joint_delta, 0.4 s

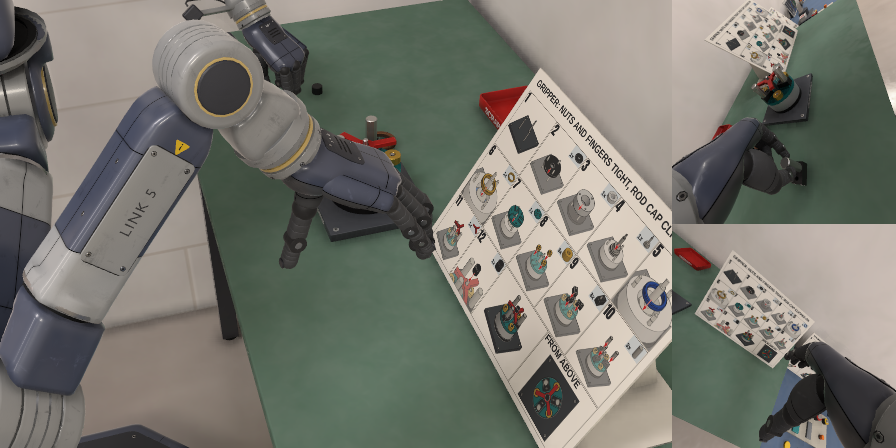R joints 90 71 -50 118 77 -99 15, 375 -379 327, 0 0 -100, 100 0 0, 96, tips 15 -12 123, 21 106 124, 4 106 125, -13 107 122, -28 104 102. L joints 77 74 -108 91 105 -45 -54, 448 278 75, 1 -2 -100, -56 83 -3, 5, tips 15 -32 124, 16 -59 126, 6 -44 65, -9 -41 58, -21 -40 52. Torso joints 657. Base. Camera 199 -974 865, 20 74 -64, 96 -28 -2

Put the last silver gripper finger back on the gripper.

R500499499500499500500500t500500500 L382600512578391578844495t501486496i502513495m500499497r499499499l500498498 B500500500
